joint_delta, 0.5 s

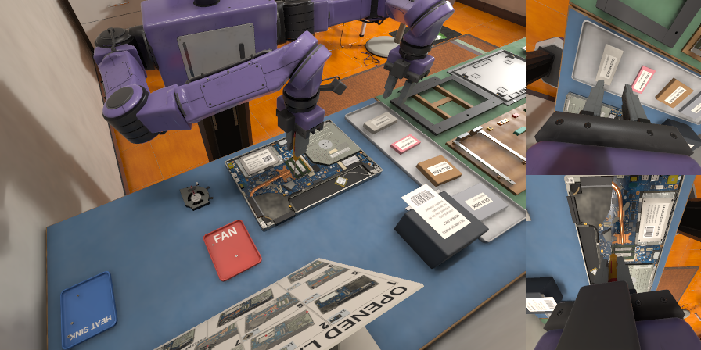R joints 90 0 105 80 -44 -133 -159, 445 97 935, 0 0 -100, -95 -31 0, 16. L joints 106 101 90 124 -34 -133 5, 350 429 922, 0 0 -100, 93 37 0, 34. Torso joints 632. Base. Camera 846 -97 1390, -60 16 -78, 31 95 -4

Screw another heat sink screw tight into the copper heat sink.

R499500500499499500499484 L500499500499500500500500
